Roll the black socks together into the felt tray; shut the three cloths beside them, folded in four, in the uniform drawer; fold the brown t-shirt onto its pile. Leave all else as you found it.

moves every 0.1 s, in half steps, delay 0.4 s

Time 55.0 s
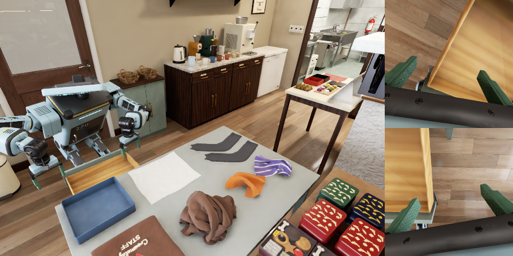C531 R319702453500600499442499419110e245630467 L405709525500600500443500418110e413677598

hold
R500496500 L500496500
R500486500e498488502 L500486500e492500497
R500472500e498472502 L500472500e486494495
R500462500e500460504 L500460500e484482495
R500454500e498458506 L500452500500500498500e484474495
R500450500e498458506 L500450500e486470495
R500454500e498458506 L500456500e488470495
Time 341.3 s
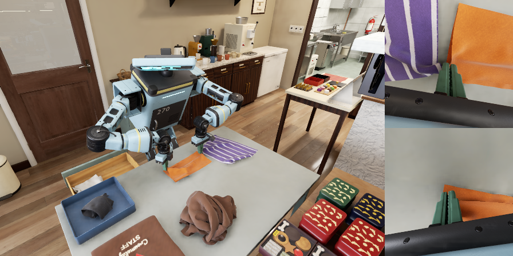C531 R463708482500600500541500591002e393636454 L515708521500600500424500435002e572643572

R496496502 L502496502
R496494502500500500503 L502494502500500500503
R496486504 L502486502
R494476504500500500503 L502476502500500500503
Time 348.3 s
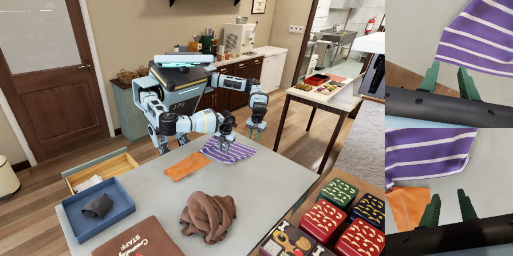C531 R547687498500600500583501445032e473630479 L600687530500600500417500556034e607628606

R500500500500500500500
hold
L500502502
R506510498498502498500 L500512502
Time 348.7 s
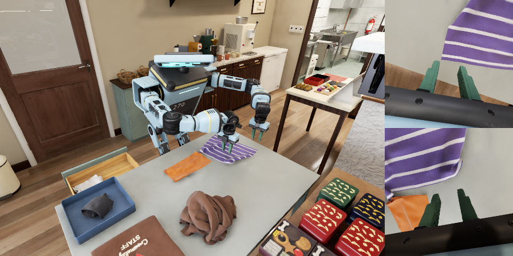C531 R552687498500600500577500437032e476631481 L604687530500600500423500563034e607628606

R514522497496504496500e506502504 L502524500
R520532496494504496500 L504534500
R525536494494504494500 L504540502e498512500
R527542494495506492500 L504546502500502500500e498514500
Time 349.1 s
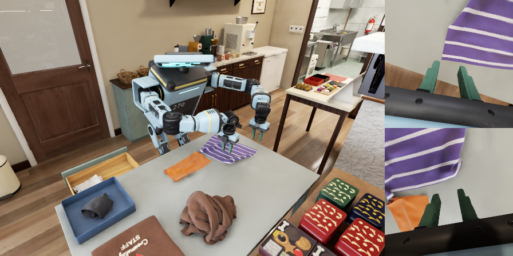C531 R552688498500600500577500436032e476631482 L604688530500600500423500564034e607629607

R527544494493506491500 L504548500
R525544494492506493500 L504548502
R525540494494506494500 L504544502
R518538495496504496500 L504540502
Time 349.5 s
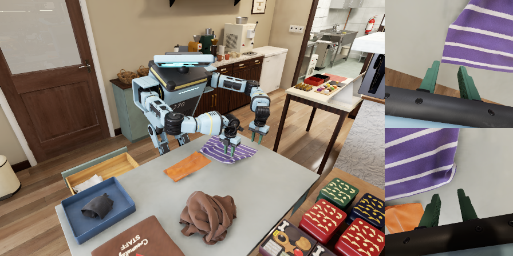C531 R556694497504600497575495434032e478633483 L604695530500600500423500564034e607631606

R510534497496502498500 L502532502500502498500
R506526500 L500524500
R502520500500500498500 L500520500500500500500
R500518500 L502514500
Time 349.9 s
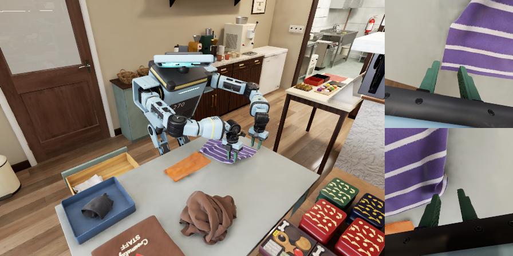C531 R562703496509599492572488431032e482638486 L605705530500600500423500564034e606636606

R498514500 L500508500
R500508500 L500508500
hold
hold
